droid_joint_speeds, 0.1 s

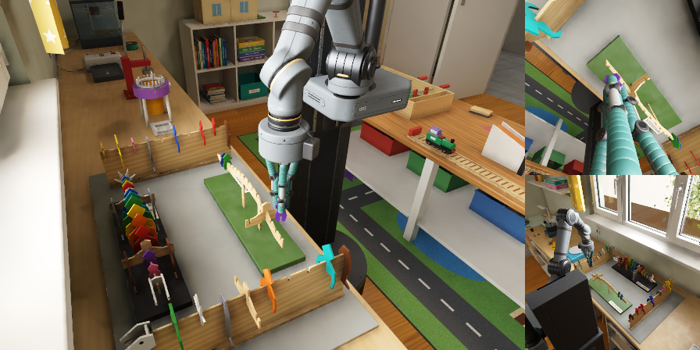R joints 42 17 30 113 -11 43 -73, 352 -398 206, 0 0 -100, 5 -100 0, 8. Torso joints 797. Base. Camera 898 -714 710, -74 37 -56, 44 90 0

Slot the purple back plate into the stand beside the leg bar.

[0.30, -0.08, -0.18, 0.43, 0.06, -0.29, -1.22, 1.00, 0.000, 0.000, 0.000, 0.00]
